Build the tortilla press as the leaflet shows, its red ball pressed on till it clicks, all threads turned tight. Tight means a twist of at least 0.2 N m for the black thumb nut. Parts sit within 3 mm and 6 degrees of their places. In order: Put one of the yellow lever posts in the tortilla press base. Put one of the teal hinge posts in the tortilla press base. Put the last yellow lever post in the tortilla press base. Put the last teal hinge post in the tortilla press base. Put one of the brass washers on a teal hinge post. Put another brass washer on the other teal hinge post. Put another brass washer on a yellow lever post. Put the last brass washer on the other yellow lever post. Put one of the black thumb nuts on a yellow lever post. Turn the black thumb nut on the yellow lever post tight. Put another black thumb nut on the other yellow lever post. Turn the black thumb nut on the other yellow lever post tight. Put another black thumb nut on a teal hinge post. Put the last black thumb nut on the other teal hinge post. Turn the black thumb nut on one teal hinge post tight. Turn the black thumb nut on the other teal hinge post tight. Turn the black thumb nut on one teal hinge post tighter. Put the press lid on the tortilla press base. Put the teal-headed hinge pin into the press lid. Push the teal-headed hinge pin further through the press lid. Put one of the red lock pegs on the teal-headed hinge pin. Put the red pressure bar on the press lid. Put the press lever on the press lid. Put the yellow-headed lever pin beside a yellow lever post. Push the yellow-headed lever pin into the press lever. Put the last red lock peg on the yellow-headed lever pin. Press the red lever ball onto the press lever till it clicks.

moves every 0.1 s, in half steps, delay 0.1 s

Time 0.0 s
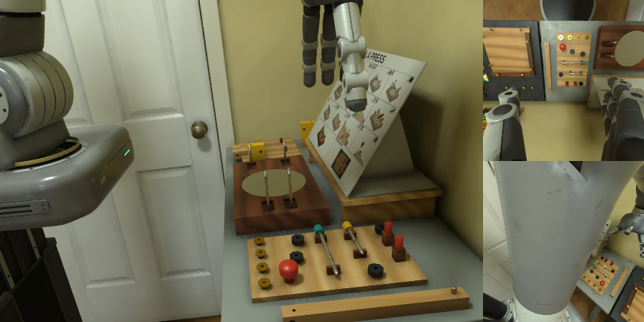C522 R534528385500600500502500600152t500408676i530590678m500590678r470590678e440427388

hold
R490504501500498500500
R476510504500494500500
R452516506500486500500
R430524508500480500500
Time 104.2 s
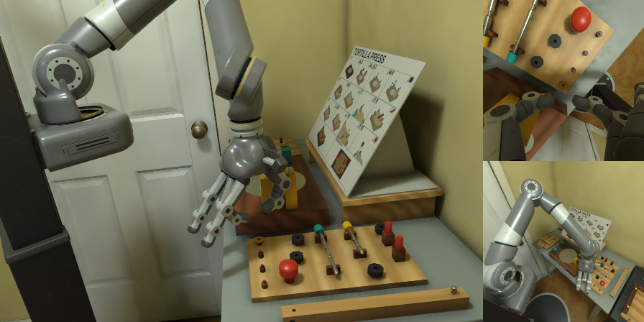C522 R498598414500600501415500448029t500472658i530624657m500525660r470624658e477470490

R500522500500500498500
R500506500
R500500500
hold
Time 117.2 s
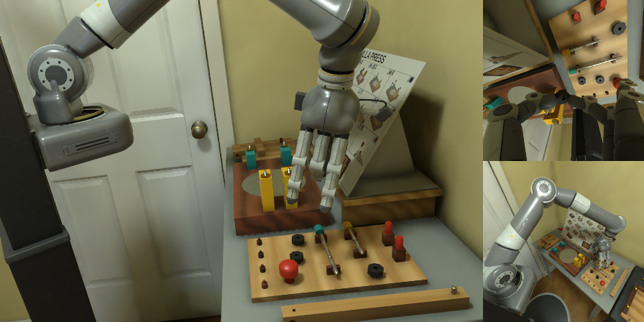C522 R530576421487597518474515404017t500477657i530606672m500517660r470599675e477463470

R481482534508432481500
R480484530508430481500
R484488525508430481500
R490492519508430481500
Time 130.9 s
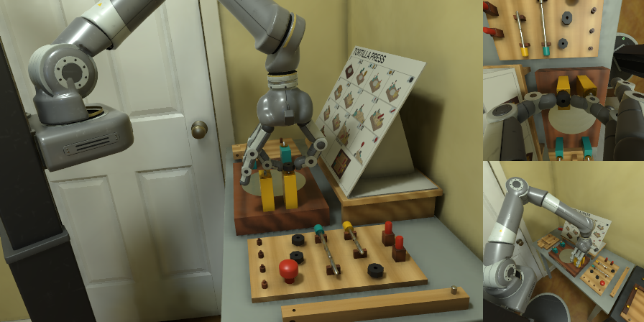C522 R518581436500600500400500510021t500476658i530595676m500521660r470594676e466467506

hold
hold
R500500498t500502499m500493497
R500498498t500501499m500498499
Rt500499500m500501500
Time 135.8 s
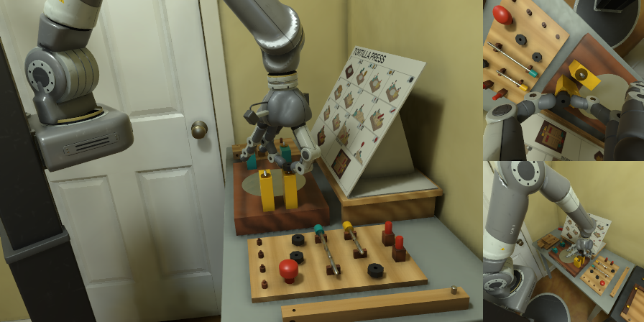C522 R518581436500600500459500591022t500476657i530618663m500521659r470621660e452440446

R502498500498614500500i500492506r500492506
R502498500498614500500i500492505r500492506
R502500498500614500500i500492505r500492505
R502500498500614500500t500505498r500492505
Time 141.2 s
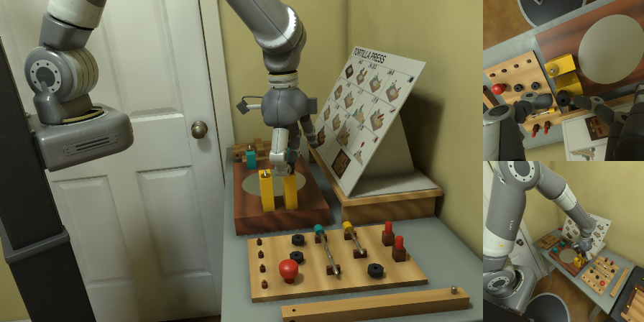C522 R518581436500600500516500599034t500470657i530625657m500528660r470625657e452439449

R498500498500394500500
R498500500500392500500
R500500500500392500500
R500500500500400500500
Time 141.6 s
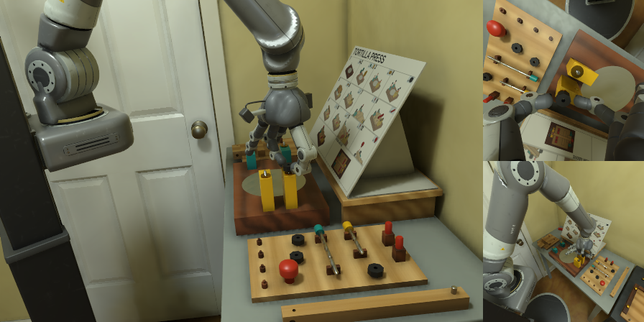C522 R518581436500600500446500584034t500470657i530625657m500528660r470625657e451440443

R500500500500438500500
hold
hold
hold
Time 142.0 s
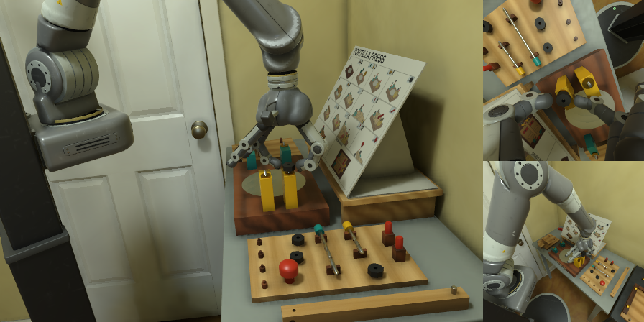C522 R518581435500600500413500549034t500470657i530625657m500528660r470625657e450440439

Rt500504500m500496500
R500502500500500500500t500505500m500495500
Rm500495500
R500502500500502500500t500503500m500495500
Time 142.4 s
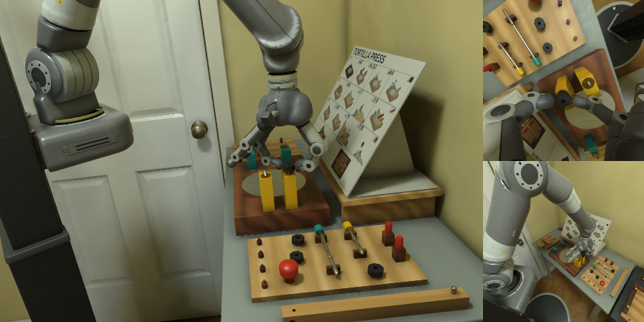C522 R518581435500600500413500549026t500474657i530625657m500523660r470625657e450440439

R500500500500518500500t500503500m500495500e503498512
R500500500500538500500m500501500
R500500500500570500500t500499500m500499500
R500500500500600500500t500500499i500498502m500496498r500499501
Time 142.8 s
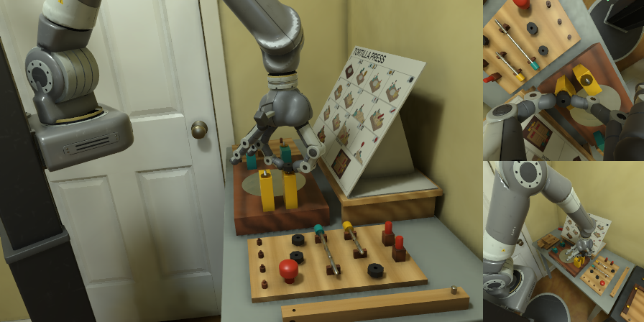C522 R518581435500600500432500574023t500475658i530625657m500522660r470625657e451440442

R500500502500612500500t500502499i500493506m500493497r500496503
R502500502500614500500t500503498m500491496r500491507
R502500500500614500500i500492506
R502500498500614500500t500505498i500492506m500492497r500492506
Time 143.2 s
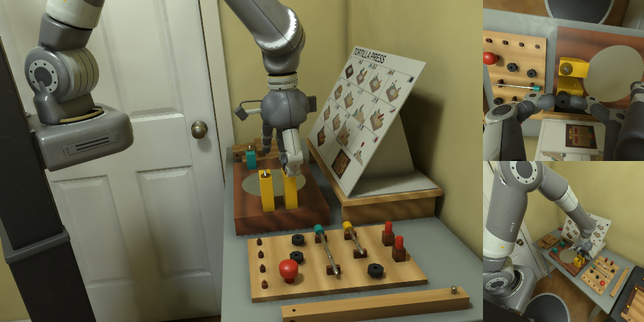C522 R518582436500600500502500600022t500475657i530619662m500520660r470619662e452440448

R502498498498614500500i500492506r500492506
R502498498498614500500i500492505r500492505
R502500498500612500500i500492505r500492505
R502500498500612500500i500492505r500492505
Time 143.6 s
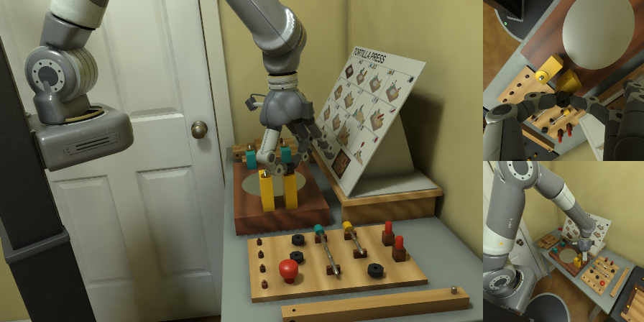C522 R518582436500600500585500553021t500476657i530608669m500520660r470608669e454440457

R500500498500614500500i500492505r500492505
R500500498500614500500i500492505r500492505
R500500498500614500500i500493504r500493503e512510545
R500500498500612500500
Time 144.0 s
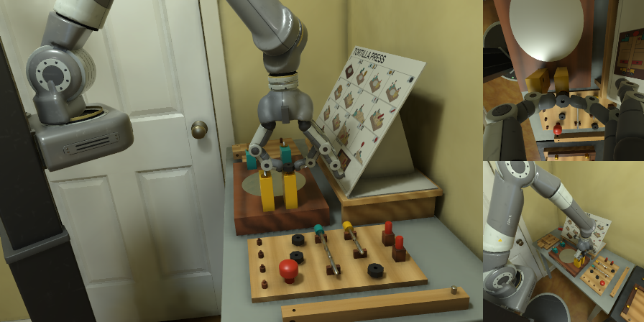C522 R518582435500600500595500469021t500475657i530599675m500520660r470599675e456442466

R500500498500612500500
R500500498500614500500i500499500r500498501
R498500498500614500500
R498500498500612500500
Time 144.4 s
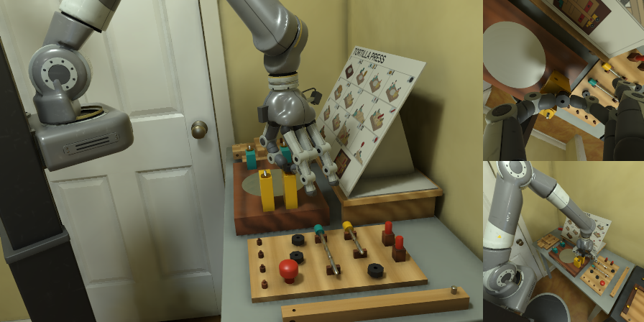C522 R518582435500600500547500411021t500475658i530597676m500520660r470596676e458444473

R498500500500612500500i500498501
R498500500500614500500
R498500500500614500500
R500500500500614502500
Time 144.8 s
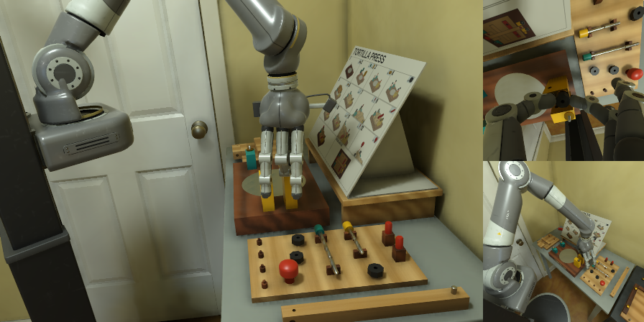C522 R518582435500600500452500412021t500475658i530595676m500520660r470595676e461450487

R500500500500614502500
R500500500498612500500
R500500500498612500500
R500500502500606500500
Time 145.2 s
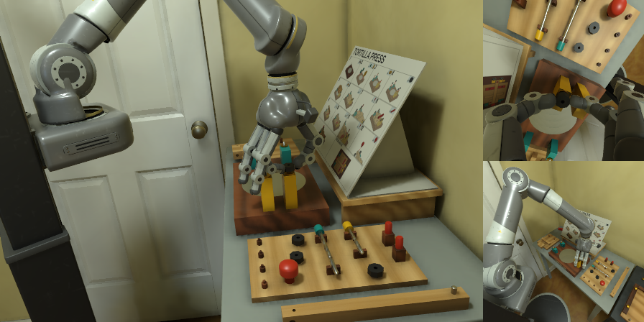C522 R518582435500600500404500470021t500475657i530595677m500520660r470595676e464457496

R500500500500564500500
R500500500500520500500
R500500500500502500500
hold
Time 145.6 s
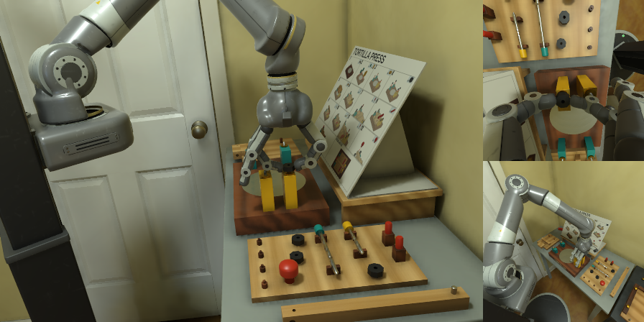C522 R518582435500600500401500510021t500476657i530595677m500520660r470595676e465464503

Rt500503499m500494498
R500498500t500501499m500498499
Rt500499500m500501500
R500498500t500498500m500502500
R500496500500492500500t500497500m500503500
R500496498500454500500t500495500m500504499
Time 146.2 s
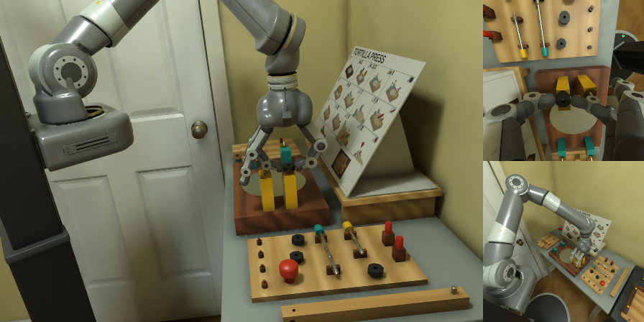C522 R518581435500600500400500509025t500474658i530595677m500522661r470595676e465463503

R500498498500412500500t500496500i500515492m500505499r500514492
R500500500500394500500t500498500i500517491r500519489
R500500500500392500500i500517490r500520488
R500500500500392500500i500514490r500517488
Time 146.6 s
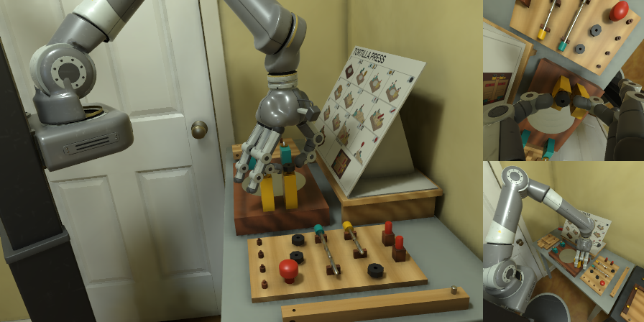C522 R518581435500600500416500446033t500471657i530609670m500527660r470609669e463456496

R502500500502392500500i500510492r500512491
R502498500502392500500i500510491
R500498500500392500500i500507494r500504497
R500500500500392500500
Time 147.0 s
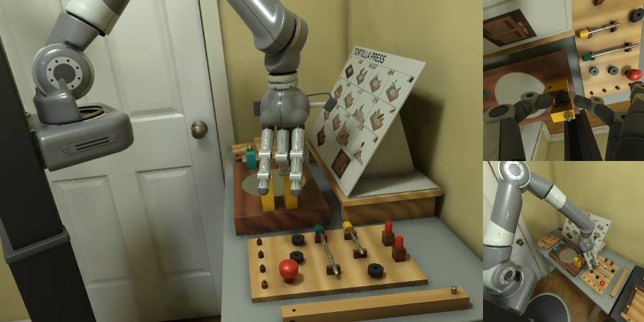C522 R518581435500600500494500400033t500470657i530622659m500527660r470624658e460447481

R500500500500392500500r500501499
R500498500500392500500
R500500500500394500500
R500500500502394500500r500502498
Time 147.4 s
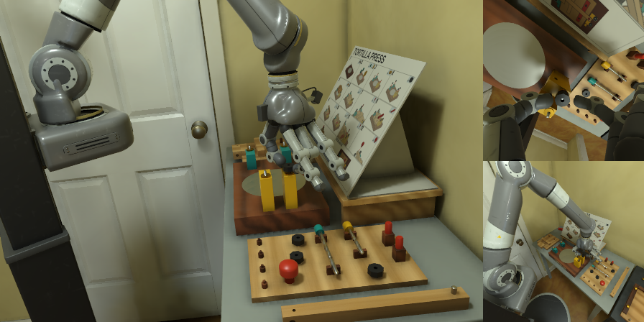C522 R518581435500600499570500429033t500470657i530625657m500527660r470623659e457443471

R500500502502392502500
R500500500500392500500
R500500500500392500500
R500498502500394500500
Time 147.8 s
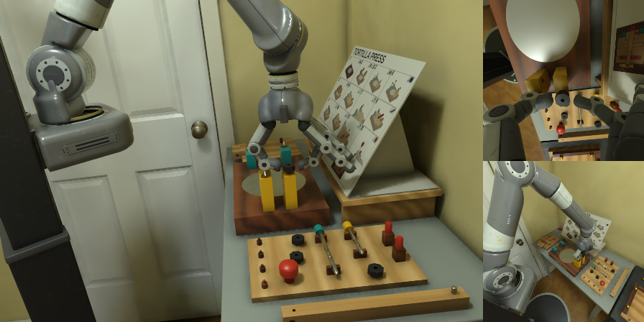C522 R518581435500600500600500505033t500470657i530625657m500527660r470623659e455441462

R500500500500392500500
R498500500500392500500
R500500500502392500500
R500500500500392500500e496500474
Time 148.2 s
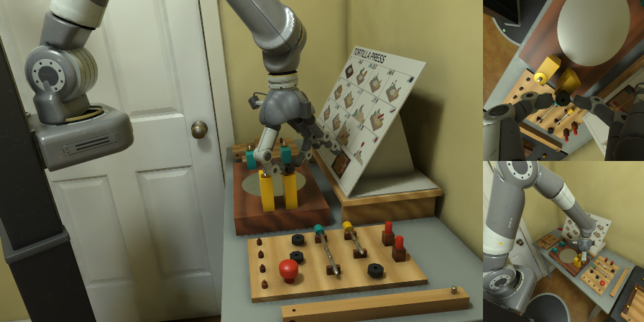C522 R518581435500600500563500578033t500470657i530625657m500527660r470623659e453439454

R498500500500394500500
R498500502500392502500
R498500500500392500500
R500500500500394500500
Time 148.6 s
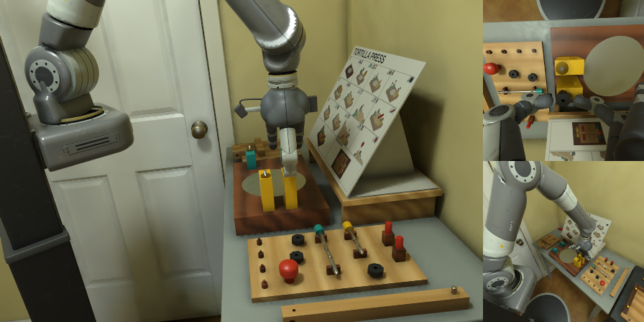C522 R518581436500600500484500599033t500470657i530625657m500527660r470623659e452439448

R500500500500394500500
R498500500500392500500
R498500498502400500500
R500500498502438500500
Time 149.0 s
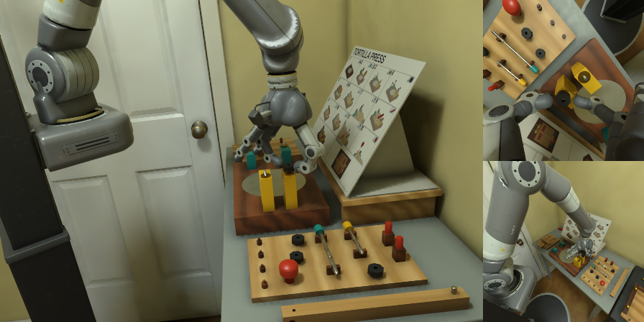C522 R518581435500600500418500557033t500470657i530625657m500527660r470623659e450440440

R500500500500480500500
hold
hold
R500500500t500504500m500496500r500502498
